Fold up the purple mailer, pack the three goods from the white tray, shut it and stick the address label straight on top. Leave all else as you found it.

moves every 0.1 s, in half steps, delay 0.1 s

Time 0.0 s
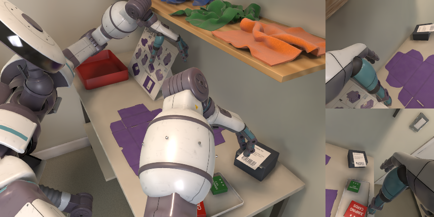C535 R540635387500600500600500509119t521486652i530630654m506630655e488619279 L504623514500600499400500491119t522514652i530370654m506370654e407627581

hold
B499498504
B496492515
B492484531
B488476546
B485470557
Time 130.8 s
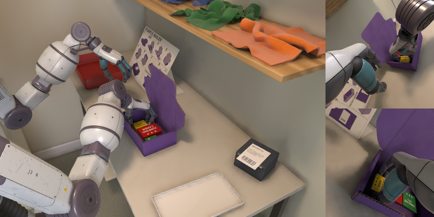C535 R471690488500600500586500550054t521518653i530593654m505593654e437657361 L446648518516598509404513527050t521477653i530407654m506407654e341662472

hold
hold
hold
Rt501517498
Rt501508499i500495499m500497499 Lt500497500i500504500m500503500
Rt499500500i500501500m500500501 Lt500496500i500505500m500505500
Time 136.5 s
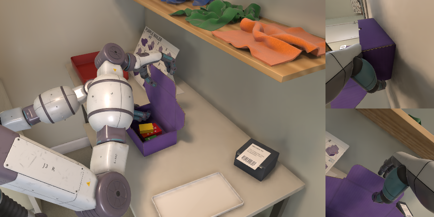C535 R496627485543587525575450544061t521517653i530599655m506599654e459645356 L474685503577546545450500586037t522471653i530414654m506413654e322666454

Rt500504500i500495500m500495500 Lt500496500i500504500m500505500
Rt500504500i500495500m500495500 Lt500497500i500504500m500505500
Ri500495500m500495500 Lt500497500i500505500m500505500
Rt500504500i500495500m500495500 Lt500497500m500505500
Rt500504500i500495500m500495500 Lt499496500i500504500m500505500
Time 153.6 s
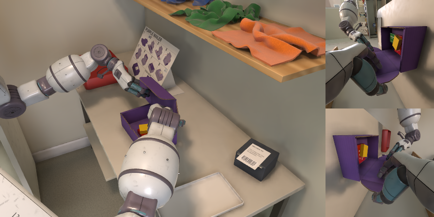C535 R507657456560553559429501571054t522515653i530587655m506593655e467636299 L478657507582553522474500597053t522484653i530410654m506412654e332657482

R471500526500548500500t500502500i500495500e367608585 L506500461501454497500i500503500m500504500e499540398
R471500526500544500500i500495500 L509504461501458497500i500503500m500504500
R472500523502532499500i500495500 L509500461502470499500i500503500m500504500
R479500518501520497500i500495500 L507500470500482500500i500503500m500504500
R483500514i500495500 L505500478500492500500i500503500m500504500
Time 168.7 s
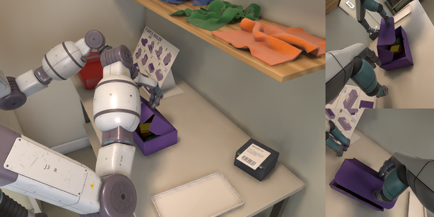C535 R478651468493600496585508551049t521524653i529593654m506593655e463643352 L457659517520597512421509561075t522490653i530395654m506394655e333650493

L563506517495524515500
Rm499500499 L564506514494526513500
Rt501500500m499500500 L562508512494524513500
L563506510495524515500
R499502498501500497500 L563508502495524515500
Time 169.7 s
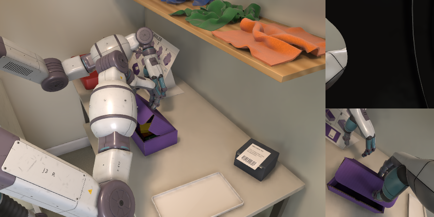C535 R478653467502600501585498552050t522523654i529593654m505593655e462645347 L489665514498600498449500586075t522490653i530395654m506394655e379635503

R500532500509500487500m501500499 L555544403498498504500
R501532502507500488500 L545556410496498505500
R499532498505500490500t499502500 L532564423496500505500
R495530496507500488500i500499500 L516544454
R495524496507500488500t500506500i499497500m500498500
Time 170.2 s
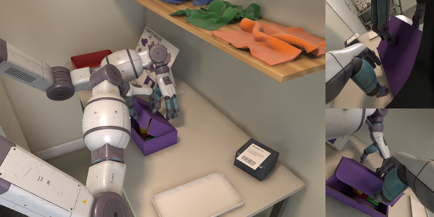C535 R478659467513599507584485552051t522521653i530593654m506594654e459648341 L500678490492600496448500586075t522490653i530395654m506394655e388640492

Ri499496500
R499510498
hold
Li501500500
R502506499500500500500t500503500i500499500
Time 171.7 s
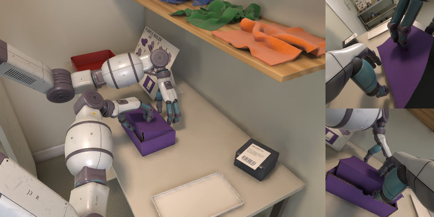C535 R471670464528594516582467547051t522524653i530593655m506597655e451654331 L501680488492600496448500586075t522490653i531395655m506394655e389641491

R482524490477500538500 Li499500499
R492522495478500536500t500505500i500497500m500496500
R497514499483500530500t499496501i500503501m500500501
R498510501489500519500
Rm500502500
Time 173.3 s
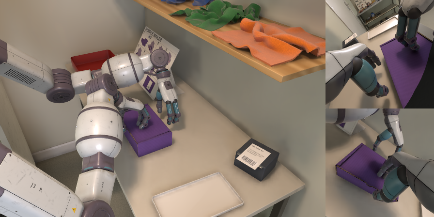C535 R465673462496600498587505550050t521523653i530593655m506593654e451654340 L501680488493600496448500586075t522490653i530395654m506394655e388641491

R499514498498500501500
R499514498496500505500
R500514500494500506500
hold
Ri500501501
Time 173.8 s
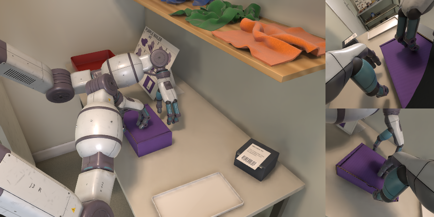C535 R465673462495600498587505550050t521523653i530594654m506593654e451654340 L500680488493600496448500586075t522490653i530395654m506394655e388641491

R499516498m499500500
hold
R502502496497498502500t500503500i500499501m500498501 Lt500496500i500504500m500503500
R511464491499496498500t500505500i500496500m500495500 Lt500493500i500507500m500506500
R530438481503494493500t500505500i500494500 L501482502501500497500t500490500i500510500m500509500
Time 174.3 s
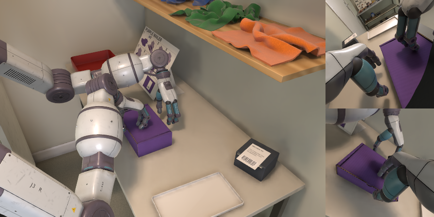C535 R465672462495600497586506551048t521524653i530594655m506592655e451654340 L500680488492600496448500586071t522488653i530397654m506396655e388641491

R563444465508492490500t500505500i500493500m500494500e544472453 L501440502505502492500t500489500i500510500m500511500
R588478449506492491500t500501500i500499500m500499500e543470423 L487412509509504487500t500490500i500511500m500511500
R601500438506492491500t500509498i500494498m500497499e538472407 L457418522511506484500t500491500i500511500m500511500
R602502440508494490500t500502500i500498500m500498500e531472407 L427442537510506482500t500491500i500504500m500505500
R598506442508494490500t500504500i500496500m500498500 L404468550509504485500t500497500i500504500m500506500
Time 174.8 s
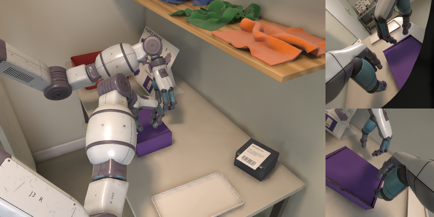C535 R484664451503600503583496556032t522532653i530585654m505586654e460648327 L496664491502600502451499587039t522473653i530414654m506412655e384640495

R599502444508494490500t500497501i500502501m500500501 L397478554507504486500t499498500i500503500
R600504441508494490500t500499500i500501500 L396486552506504487500t499500500i501500500m500501500
R600504441508494490500 L411490543505504490500t500491498i500504499m500503499
R600504441508494490500e518460420 L448494526504502495500t500499500i500501500m500501500
R603504442508492490500 L482498509502502499500t500498500m500502500
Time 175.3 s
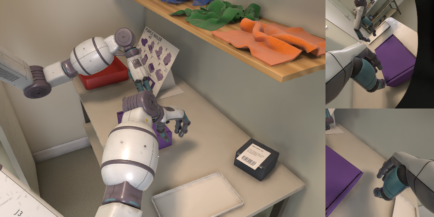C535 R509664437511599509579485560033t522531653i530585655m505586655e465641306 L473659503515598508453500589028t521466652i530417654m506417654e357642502

R602506440508492490500 L501504502t501493499i500504499m500503499
R602508440509494492500 Lt500501500i500499500m500499500
R600504441509494492500 Li500499501
R598502442508494490500
R600502441508494490500e512458452
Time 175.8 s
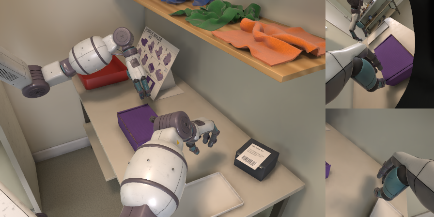C535 R535665422518597517573476563033t522531653i530585655m505586655e468630289 L473659504515598508454500589029t521466653i530417655m506417654e355642503

R598508442510494489500e513460456
R596512446510494486500
R578518455514494484500
R552518469519498478500
R528520480524500475500
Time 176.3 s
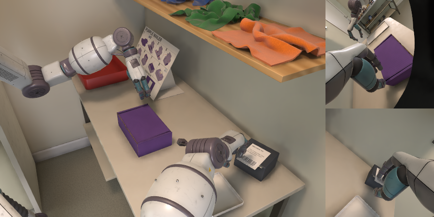C535 R559667409529591528566459564033t521531653i530585655m505586655e468623278 L473659504515598508454500589030t521467653i530417655m506417654e355642503

R511528488528500473500
R514528489528500470500
R514534489528500470500
R512532490524502475500
R506522494514502484500
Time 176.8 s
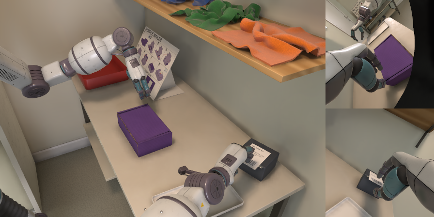C535 R563672407547575546554434553033t522531653i530585655m505586655e454637279 L473659504515598508454500589030t521467653i530417655m506417654e355642503

hold
hold
hold
hold
hold
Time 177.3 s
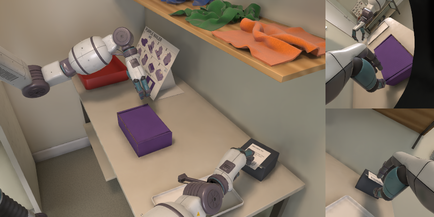C535 R564674407551571548551430550033t522531653i530585655m505586655e448643283 L473659504515599508454500589030t521467653i530417655m506417654e355642503

L499500498
R497500499
L497500499
hold
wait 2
R520506520
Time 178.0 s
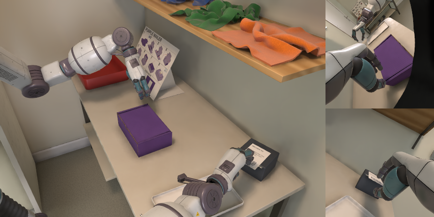C535 R563674407551571548551430550033t522531653i530585655m505586655e447644283 L472659504515598508454500589030t521467653i530417655m506417654e355642503

R538512537500502500500
R537510540
R524508523
R515502512
R511500510
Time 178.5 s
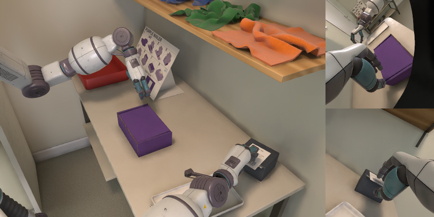C535 R570676413551571548552430549033t522531653i530585655m505586655e452644291 L473659504515599508454500589030t521467653i530417655m506417654e355642503

hold
hold
hold
R502500499
hold
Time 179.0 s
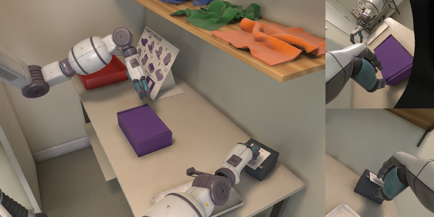C535 R571676415551571548551430549033t522531653i530585655m505586655e453644293 L472659504515599508454500589030t521467653i530417655m506417654e355642503

Rt500503500i500497500m500495499
Rt500505500i500495500m500494499
Ri500495500m500494500
Rt500504500i500495500m500495500
Rt500503500i500495500m500495500
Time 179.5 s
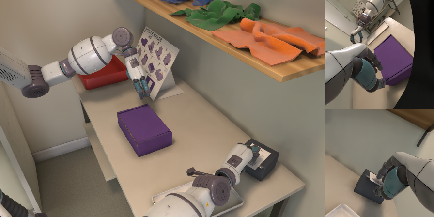C535 R571676415551571548551430549024t522535653i530581655m505580654e453644293 L472659504515599508454500589030t521467653i530417655m506417654e355642503

Rt500503500i500495500m500495500
Rt500504500i500495500m500495500
Rt500504500i500495500m500495500
Rt499504500i500495500m500495500
Rt499504500i500495500m500498500
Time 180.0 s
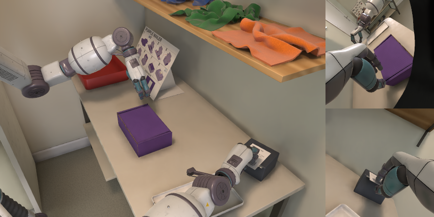C535 R571676414551571548551430549011t522541653i530573655m506572655e453644293 L472659504515599508454500589030t521467653i530417655m506417654e355642503

Rt500499500i500494500m500500499
Rt500499500i500494500
Rt500505499i500497499m500497499
Rt501509498i500497498
R500494500i500498498
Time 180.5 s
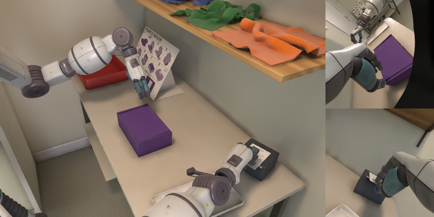C535 R571676414551571548551430549008t521540654i530568656m505571654e453644293 L472659504515599508454500589030t521467653i530417655m506417654e355642503

R497482499i500497498m501497499
R490456495m501496499
R477424486i499495498
R452412488498502504500t500503499
R428430506495508510500t500504499i500496499
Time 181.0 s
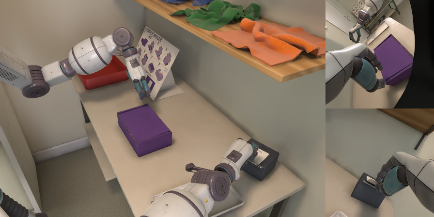C535 R570668413551571548552430549000t522548652i530566653m506567654e453642288 L473659504515599508454500589030t521467653i530417655m506417654e355642503

R410456529491514515500t500505499m500498499e467524504
R401470542489516519500t501506498i500496499e464536525
R399474546487516518500t501507498i500495499m500497499e466538540
R396480545486516519500
R398478544486516519500t500507498m500497499
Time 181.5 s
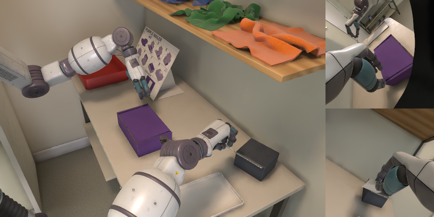C535 R548656419546580537565441548000t522548652i530565654m506567654e446647289 L472659504515599508454500589030t521467653i530417655m506417654e355642503

R397478547487516520500t500508498i499495498m500496499
R397480547487516520500
R397480547487518520500i499494498
R398480548486518519500t501509497i500494498e482530599
R397480551484516520500m500496498
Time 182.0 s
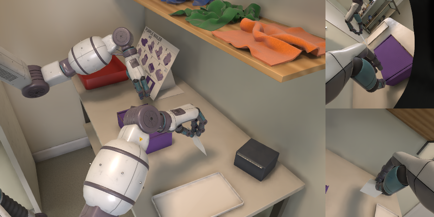C535 R522651429537590523579457543000t521548652i529564654m506566654e439657307 L472659504515599508454500589030t521467653i530417655m506417654e355642503

R401484556489512512500
R403492564499508498500
R408504571506502484500e447524543
R411510576512496474500e445520521
R416512580515494467500e444518512
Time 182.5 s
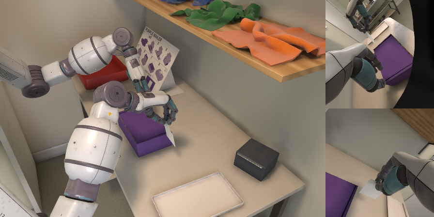C535 R497648443535592516585462537000t522548652i530564654m506565654e430663326 L472659504515599508454500589030t521467653i530417655m506417654e355642503

R415516583516492466500e464510506
R418516583516492466500e490504506
R420518582516492466500e487504513
R438516566513494473500e477506517
R464508537
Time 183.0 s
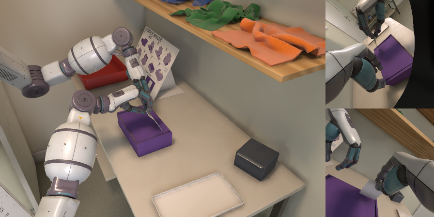C535 R478650463558576529568435534000t522548652i530564654m506565654e422666329 L472659504515599508454499589030t521467653i530417655m506417654e355642503

hold
hold
R502502499500498500500
R503502501
R508506505504498502500t500509498m501495498
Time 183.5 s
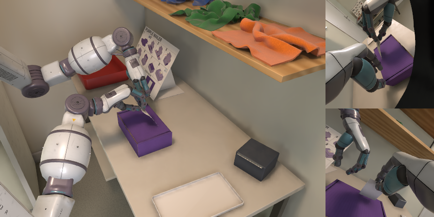C535 R473651468562571532563430533000t522548652i530564654m506565654e420667331 L472659504515599508454500589030t521467653i530417655m506417654e355642503

R514512507507498503500
R519518507508498505500
R516520506508498505500
R499522498
R482526490
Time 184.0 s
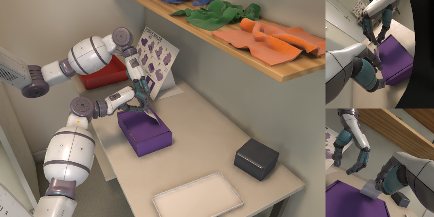C535 R476654470560571537564430531000t521548653i530564654m506564654e420666330 L472659504515599508454500589030t521467653i530417655m506417654e355642503

R470532483e482504476
R471534485e482504476
R474538486e482504479
R478540488e481504481
R482542490e484502482
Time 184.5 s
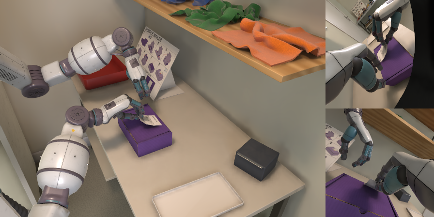C535 R470662467560571537564430530000t521548653i530564654m506564654e416667324 L472659504515599508454500589030t521467653i530417655m506417654e355642503

R484540494e486502485
R491526496
R496512498
hold
hold
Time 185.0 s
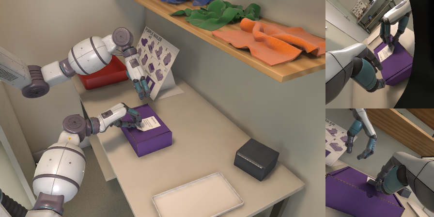C535 R467670465560571537564430530000t521548653i530564654m506564654e413668322 L472659504515599508454500589030t521467653i530417655m506417654e355642503

hold
hold
hold
hold
R501500497
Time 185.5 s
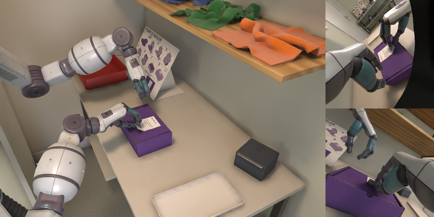C535 R467670465560571537564430530000t521548653i530564654m506564654e413668321 L472659504515599508454500589030t521467653i530417655m506417654e355642503

hold
hold
hold
R500500500 L519506467
L536512434e529520467
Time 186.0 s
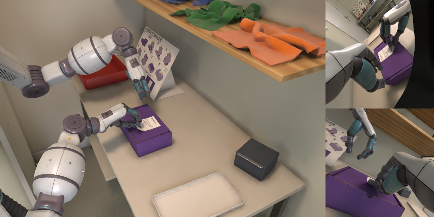C535 R467670465560571537564430530000t521548653i530564654m506564654e413668321 L472659504515599508454500589030t521467653i530417655m506417654e355642503

L547516411e540526458
L547512413e538522459
L545514414
Rt500510496i500496498m500496497 L543518418
L532538432
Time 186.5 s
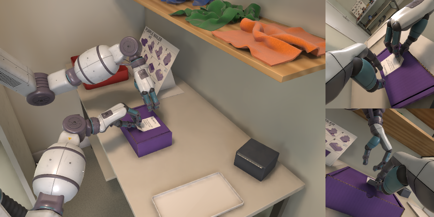C535 R467669465560571537564430530000t521548653i530564654m506564654e413668321 L484662483515599508454499589030t521467653i530417655m506417654e364647494

L520554449
L507548474
L499528491
L497514499
L497514499
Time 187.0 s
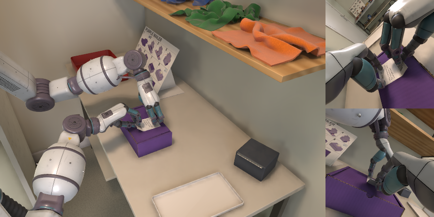C535 R467670465560571537564430530000t521548653i530564654m506565653e413668321 L487672474515599508454499589030t521467653i530417655m506416654e366651488

L497512499
hold
Li501498500
hold
Li501497501
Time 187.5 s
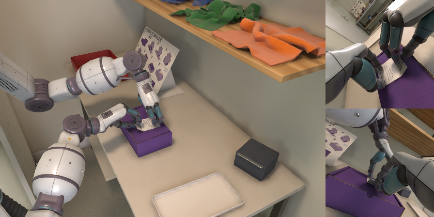C535 R467670465560571537564430530000t521548653i530564654m506565653e413667321 L487672473516598508454501589030t521467653i529418654m506416654e365651488

Rt500505499i500498500m500498499
Rt501500500i500500501m500499500 Lt501496500i500500501m500501500
Rt500499500i500501500m500501500 Lt501493499i500503499m500503499
Lt500500501i500498500m500501500
Rt500499499i500502499m500502499 Lm500499501
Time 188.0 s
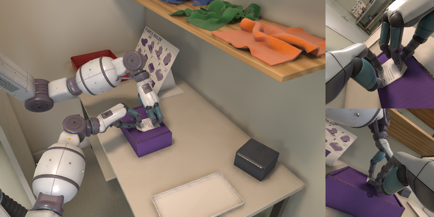C535 R467670465560571537564430530000t522546653i530565654m506565653e413668321 L487672473516598507454501589024t522463652i529419654m506418654e365651488

Rt500499500m500502500 Lm500498501
Rt500495500i500506500m500505500 Lt500504500i501497501m500499500
Rt500490500i500511501m500510501
Rt500487500i500512501m500512501 Lt500503500i501497502
Rt500489500 Lt500501500
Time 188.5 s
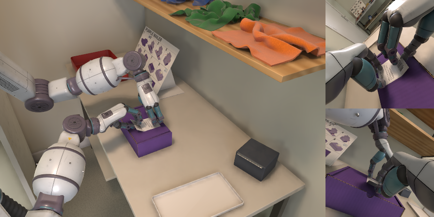C535 R467670465560571537564430530015t522538653i530574654m506574653e413668321 L487672474516598508454500589030t521468653i530418654m506417655e365651488

Rt500492500i500504500m500505501 Lt500499500i501496502
Rt499493500i500502500 Lt500499500
R493500497
R487498494
R476496489t499495501 Li500496501
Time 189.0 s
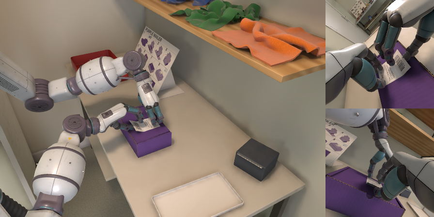C535 R467669465560571537564430530027t522533652i530580654m506581654e413667321 L487672473516599507454501589029t521467653i530418655m506417655e365651488

R466492484 Li500496501
R453488478 Li499495501
R438482478t501497501e468504480
R428478477t501499501e464504480
R428476477t502502500e462504481
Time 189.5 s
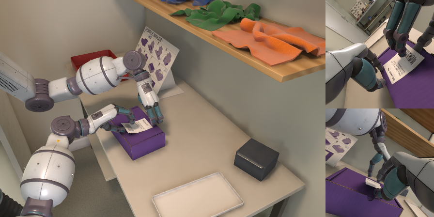C535 R457667460560571538564430530030t520530653i530580654m506581654e408668317 L487672473515599507454501589030t521467653i530417655m506417655e365651488

R446484482t501503500e468502487 L502506503i500496500
R474494493t501504500 L504496502i500496500
L508494502
Rt500503499 L509498504i499500500
L507506503i500503500
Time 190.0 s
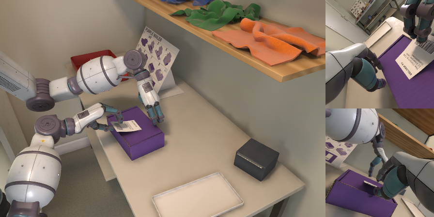C535 R448664457560571537564430530027t522533654i530580654m506581654e402669315 L488671474515599508454500589032t521467653i530413655m506417655e366651488

L501512502
L500512500i501502500
Li500502500
L491512496
L474512488e475512490
